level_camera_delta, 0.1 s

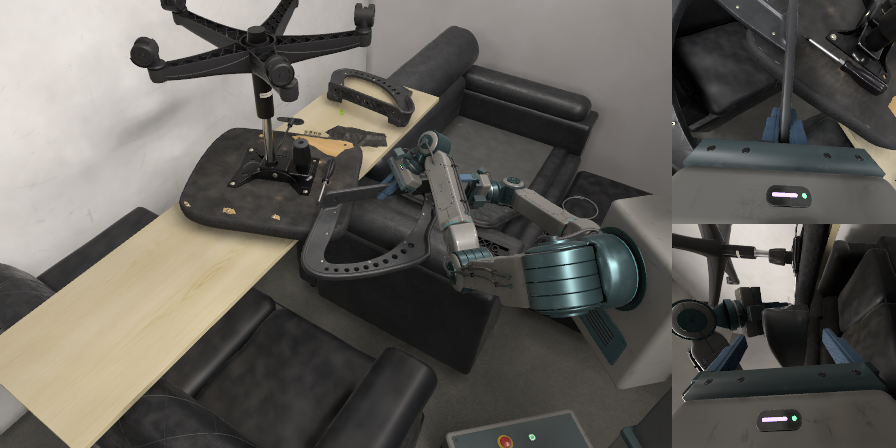R 317 989 1142, -99 -9 -13, -11 98 15, 110. L 126 968 1117, -65 76 -5, -29 -19 94, 11. Camera 1865, 0 70 72, 100 0 0

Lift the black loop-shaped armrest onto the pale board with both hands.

R550505506500500500501 L473498482500501496489
